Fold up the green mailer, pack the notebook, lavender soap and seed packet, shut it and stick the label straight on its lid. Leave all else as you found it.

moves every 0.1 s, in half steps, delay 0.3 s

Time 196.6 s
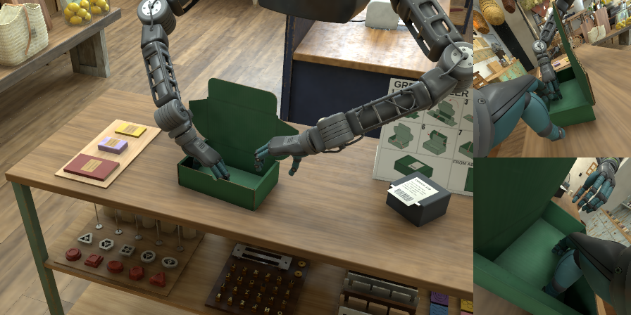C535 R482736553504600501589497454095t514493624i521601625m504604624r488602622e437644636 L527710534485596524595520478065t515493624i521413625m504413625r488412622e636642545

L518494481526472493500t501487498i500508499m500503499r500504500
L519494486527472495500t500498500i500502500m500503500
L520496493526470496500t501490498i500507499m500505499
L523496502524470495500t500503501i500499501m500502501e525480505
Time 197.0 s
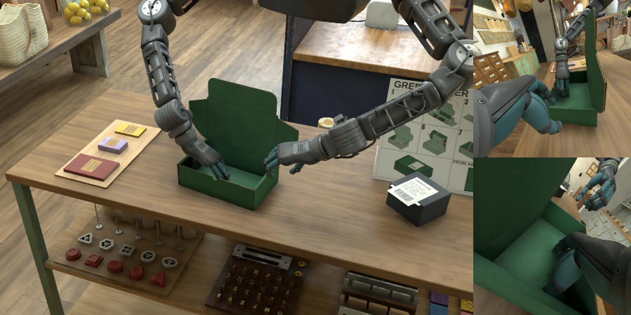C535 R482736553504600501589497454095t514493624i521601625m504604624r488602622e437644636 L530708528481591538598518504041t515481624i521426625m504425625r488426622e639640546

L524496509524470495500
L523496514524470495500
L525498523524472495500i500499500
L529498527526472496500
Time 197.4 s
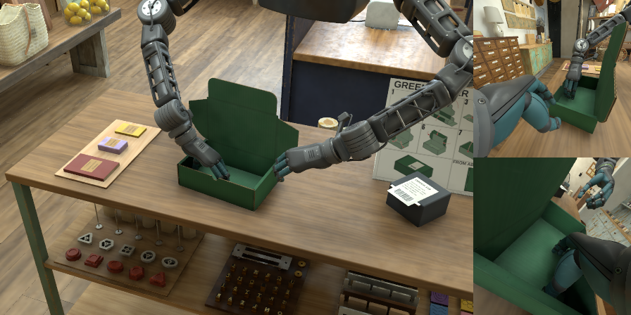C535 R482736553504600501589497454095t514493624i521601625m504604624r488602622e437644636 L535706527475583550595511529030t516474623i521430625m504428625r488427622e643638547

L530500532526470496500
L529500533524470495500
L529498533524472495500
L529498533526472496500
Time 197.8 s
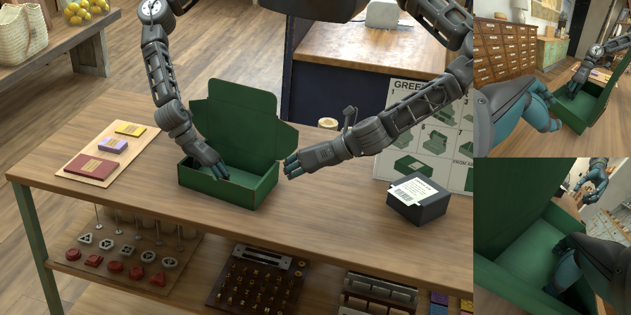C535 R482736553504600501589497454095t514493624i521601625m504604624r488602622e437644636 L540705531467574558587500550035t515478625i521428626m504428626r488427622e651633550

L529500533527470495500
L530500540524472495500
L531498547520476496500
L535500565516484497500
